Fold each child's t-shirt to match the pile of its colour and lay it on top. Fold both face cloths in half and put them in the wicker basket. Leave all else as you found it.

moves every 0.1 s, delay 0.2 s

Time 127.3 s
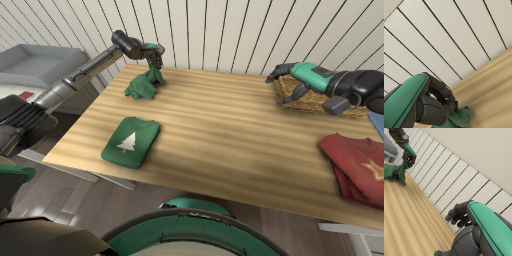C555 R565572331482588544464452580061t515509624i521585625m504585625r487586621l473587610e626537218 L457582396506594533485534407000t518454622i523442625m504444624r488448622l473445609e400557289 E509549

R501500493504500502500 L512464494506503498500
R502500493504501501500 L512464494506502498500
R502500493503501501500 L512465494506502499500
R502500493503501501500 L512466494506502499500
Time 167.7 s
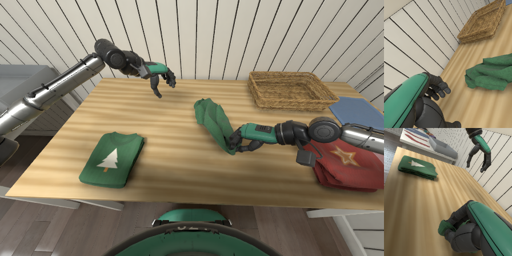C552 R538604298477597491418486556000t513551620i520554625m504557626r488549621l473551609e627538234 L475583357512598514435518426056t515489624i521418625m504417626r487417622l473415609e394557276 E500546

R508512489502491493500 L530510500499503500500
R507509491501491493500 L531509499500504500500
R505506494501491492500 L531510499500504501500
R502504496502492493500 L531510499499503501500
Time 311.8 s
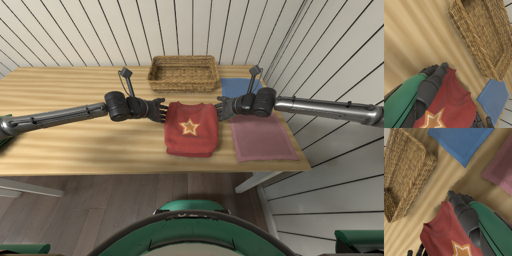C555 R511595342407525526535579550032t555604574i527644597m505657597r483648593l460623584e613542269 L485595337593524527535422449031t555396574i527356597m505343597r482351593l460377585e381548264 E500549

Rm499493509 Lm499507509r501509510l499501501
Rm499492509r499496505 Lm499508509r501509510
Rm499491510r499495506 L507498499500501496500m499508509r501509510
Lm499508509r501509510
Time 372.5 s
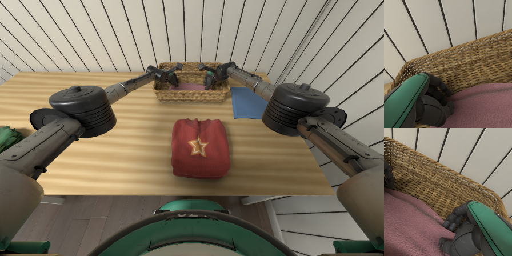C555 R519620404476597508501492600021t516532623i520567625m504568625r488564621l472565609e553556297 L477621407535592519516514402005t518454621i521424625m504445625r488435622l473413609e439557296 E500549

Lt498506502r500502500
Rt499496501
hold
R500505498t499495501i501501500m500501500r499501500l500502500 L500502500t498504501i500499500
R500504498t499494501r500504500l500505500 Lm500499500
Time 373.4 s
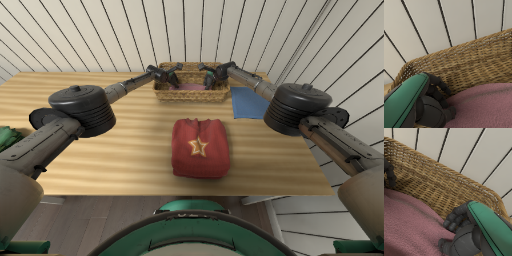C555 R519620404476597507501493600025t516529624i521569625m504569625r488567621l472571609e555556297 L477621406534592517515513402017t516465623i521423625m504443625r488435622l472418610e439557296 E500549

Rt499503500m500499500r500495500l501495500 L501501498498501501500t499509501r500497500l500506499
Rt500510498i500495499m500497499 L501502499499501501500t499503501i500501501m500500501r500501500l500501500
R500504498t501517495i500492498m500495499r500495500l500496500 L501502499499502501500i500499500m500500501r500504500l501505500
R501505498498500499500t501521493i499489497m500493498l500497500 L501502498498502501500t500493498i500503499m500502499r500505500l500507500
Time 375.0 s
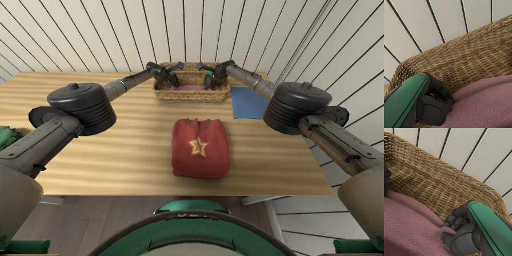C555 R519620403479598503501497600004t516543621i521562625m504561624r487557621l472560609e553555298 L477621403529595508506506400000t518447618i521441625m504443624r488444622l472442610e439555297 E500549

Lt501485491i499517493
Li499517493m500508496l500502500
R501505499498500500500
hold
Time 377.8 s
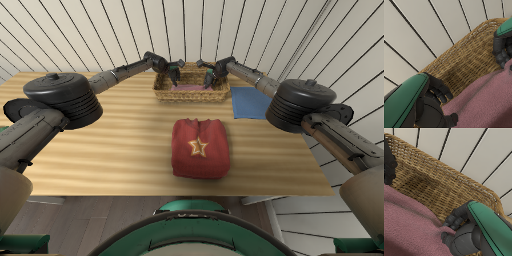C555 R519616402480598502501498600003t517543621i522561625m504560624r487557621l472558609e555553298 L478612402513599511476514404029t515475625i521431626m504431625r488431622l472429610e434550297 E500549

R500491501 L502498499504512508500
R500492501t502526487r500499500e502493502 L503497499505512507500t500503500i500497500m500497500r500497499l500497500
R500494500e502494501 L502498499505512507500
R500496500m501491497l500499500 L502498500504512507500t500503500i500497500m500497500r500497500l501497500
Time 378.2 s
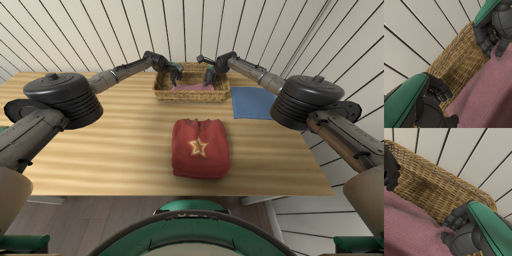C555 R519612402480598502501499600003t517543622i523561625m504560624r487556621l472558609e557551298 L478611402504599516457516411035t515478624i521428626m504428625r488428622l472425610e433550297 E500549

Ri497481493r500499500 L502498500504512507500
L502499499504511507500t501503500i500497500m500497500r500497500l500497500
Rt503526486i498480492m500491496r500499500 L502498499505511508500
Rt503527486r500499500l500499500 L502498499505512508500t500504500i500497500m500497500r500497500l500497500
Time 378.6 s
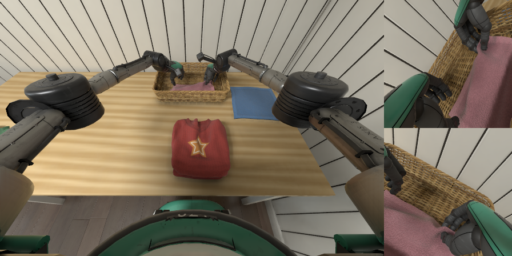C555 R519611403480598502501499600003t516543622i521561625m504559625r487555621l472557609e557550298 L479611402497597522440516421041t514481624i521425626m504425625r488424622l473422610e434551297 E500549

L501499499504512507500
Ri498480492 L502499499504512507500t500503500i500497500m500497500r500497500l500497499
L502499499504512508500t500502500
L501499499504512508500t500503500i500497500m500497500r500497500l500497500
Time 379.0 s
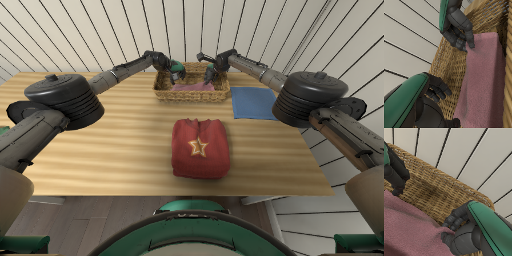C555 R519611403480598502501499600003t517543622i522561625m504559625r487555622l472556609e557550298 L479610402490595530426513434048t515485624i521422626m504422625r488421622l473419610e434551297 E500549

L501499499505512507500
L501499499505512507500t500503500i500497500m500498500r500497500l500498500
L500499499504510507500
L500499499502506504500
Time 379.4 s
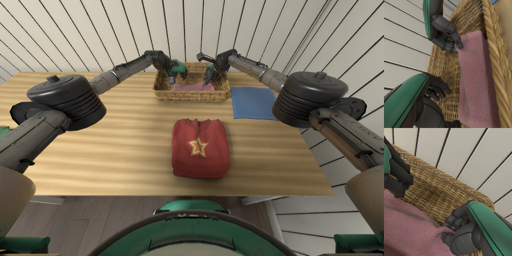C555 R519611403480598502501499600003t516543622i521561626m504559625r487555622l472556609e557550298 L480609402486591539414508450054t515487624i521419626m504418625r488418622l472416609e434552297 E500549

hold
hold
hold
L501502501502501501500
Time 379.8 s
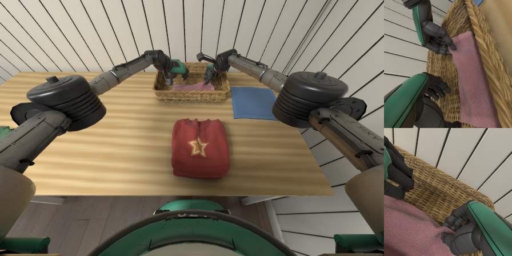C555 R519611403480598502501499600003t516543622i521561626m504559625r487555622l472556609e557550298 L480609402484589543410505457056t515489625i521417626m504418625r488417621l472415609e434552297 E500549

L502505502504503502500i500501500r500501500
L503507502505503502500
R500500500 L504507503506503502500t500499500i499500500l500501500
L504508504506503502500i500501500m500501500
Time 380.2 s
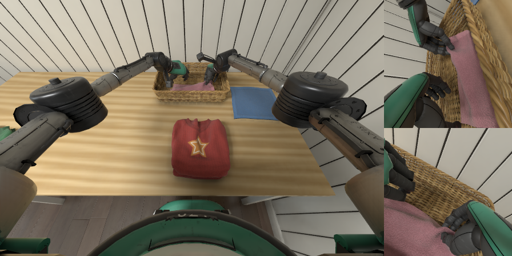C555 R519611403480598502501499600003t516543622i521561626m504559625r487555622l472556609e557550298 L481611403484587547409505460056t515489624i521418626m504418625r488417622l472415609e435553297 E500549

L504509504505503502500m501500500r500501500
L504509504505503501500t500495500i500503500m500501500
L503509504505503502500t500499500i500501500r500501500l500501500
L503509503505503502500m500501500
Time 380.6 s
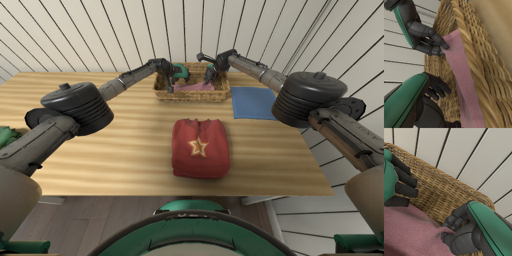C555 R519611403480598502501499600003t516543622i521561626m504559625r487555622l472556609e557550298 L482615406484582555407506464054t515487625i521419626m504418625r488418622l472416609e438556296 E500549

L502508503505503502500
L500507503
L500508501
hold
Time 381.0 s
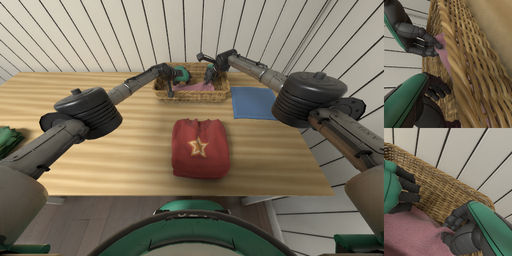C555 R519611403480598502501499600003t516543622i521561626m504559625r487555622l472556609e557550298 L483618407484578561405505468053t515487624i521420626m504419625r488418622l472417609e443558296 E500549

L500501500501500500500e500496502
Le498493503
hold
L500499500
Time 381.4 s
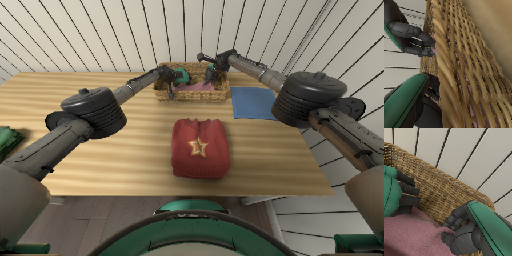C555 R519611403480598502501499600003t516543622i521561626m504559625r487555622l472556609e557550298 L483620407484578561405506468053t515487624i521420626m504419625r488418622l472417609e445557296 E500549

L500500501e504497501
L500503501e512499500
L500505501e517503498
L500507499e515504497
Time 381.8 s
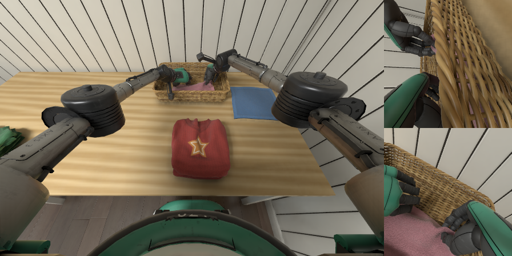C555 R519611403480598502501499600003t516543622i521561626m504559625r487555622l472556609e557550298 L483620408484578561405506468053t515487624i521420626m504419625r488418622l472417609e447556296 E500549

L500505499e509503498
L500502499e504501499
Le501500499
hold
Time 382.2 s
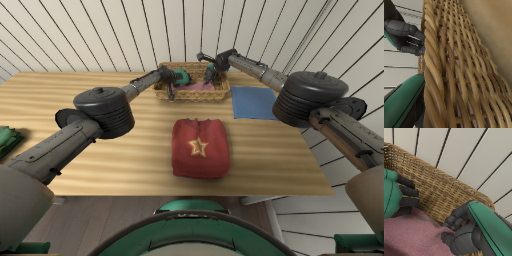C555 R519611403480598502501499600003t516543622i521561626m504559625r487555622l472556609e557550298 L483622408484578561405506468053t515487624i521419626m504419625r488418622l472417609e451557295 E500549

hold
Lt501500500
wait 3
Li500500499
hold
L500502499501499500500
L500503498502499500500i500501500
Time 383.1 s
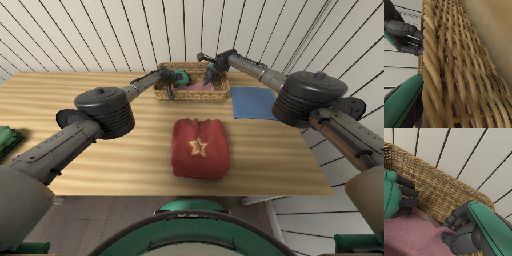C555 R519611403480598502501499600003t516543622i521561626m504559625r487555622l472556609e557550298 L483622408484578561405506468053t514487624i521419625m504419625r488418622l472417609e451557295 E500549

L500503498t502499500
Lt502497500i500502501m500501500r500505500l500504500
L501502500t502490499i500506500m500503499r500507500l500506500
L502502500t503480497i500511499m500506499
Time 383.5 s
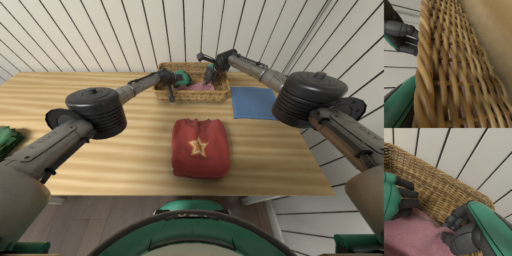C555 R519611403480598502501498600003t516543622i521561626m504559625r487555622l472556609e557550299 L483623407484576562406506468052t513487624i521420625m504419625r488419622l472418609e446558296 E500549

L502502500500499500500t504470493i500517498m500509499r500504500l500504500
L502502499t504472492i500517497m500510499r500504500l500504500
Lt502486496i500512498m500508499r500506500l500507500
L500501500500500500500t500500501i501506499m500506499r500508500l501508500
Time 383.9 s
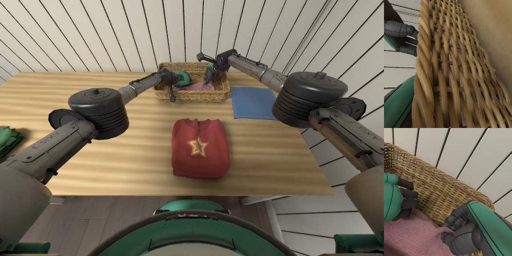C555 R519611403480598502501499600003t516543622i521561626m504559625r487555622l472556609e557550299 L484623407483576562406507467012t517459619i520434624m504428624r488426622l472424609e447558296 E500549

L501501500t499507504i501503501m500503501r500508500l501508500
Lt499507504i500501501m500501501r500505500l500504500
L501502500501500500500t499510503i500498501m500499501r500499500l500499500
L502502500t499512503i500495501m500498501r500496500l500496500
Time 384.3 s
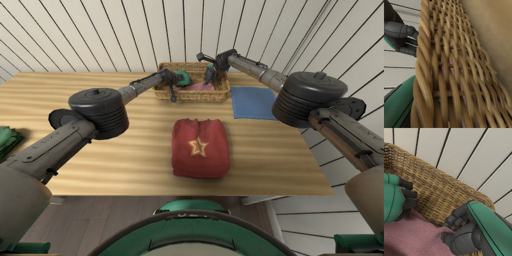C555 R519611403480598502501499600003t516543622i521561626m504559625r487555622l472556609e557550299 L485623407484576562406507467011t516461621i521437624m504434624r488435622l473434609e448558296 E500549

Lt499512502i501494501r500496500l500496500
L502502499t500507502i501496501m500501500r500499500l500499500
L502502499t501505501r500501500l500501500
L502502500500499500500t501501501i501497501m500501500r500505500l500505500
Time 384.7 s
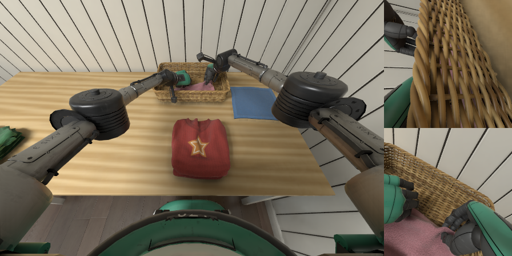C555 R519611403480598502501498600003t516543622i521561626m504559625r487555622l472556609e557550299 L485623408484576563406508467024t514472624i521435625m504432625r488432622l472430609e448558296 E500549

L503502500t502491498i500502500m500502500r500505500l500505500
Lt503479494i500508498m500504499r500504500l500504500
L503502499t504468488i500514496m500508497r500502500l500502500
L502502499500500499500t504473488i500515495m500508497r500502500l500502500
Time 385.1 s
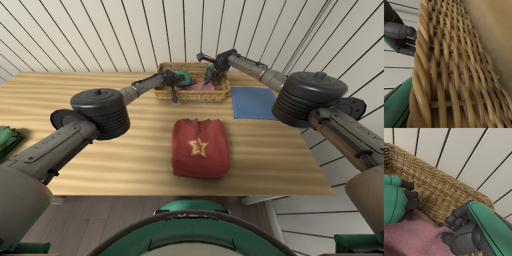C555 R519611403480598502501498600003t516543622i521561626m504559625r487555622l472556609e557550299 L486623408483576563406508466014t515465622i520437624m504435625r488437622l472435609e449558296 E500549

L501501500m500507498r500503500l500503500
L502502499500500500500t503480490i499514495m500505499r500503500l500503500
L503502499i499515495m500505499r500503500l500503500
L503501500t503479490i500516495m500505499r500503500l500503500
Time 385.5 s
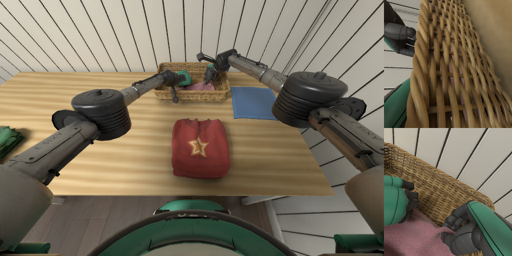C555 R519611403480598502501498600003t516543622i521561626m504559625r487555622l472556609e557550299 L487623408484576563407509465001t516456620i521439624m504441623r488440622l472438609e449559295 E500549

L503501500500500500500t503479489
Lt503478489i500517494m501506498r500502500l500502500
L503502499500500500500t503477489i499517494r500502500l500502500
Lt503477488m500506498
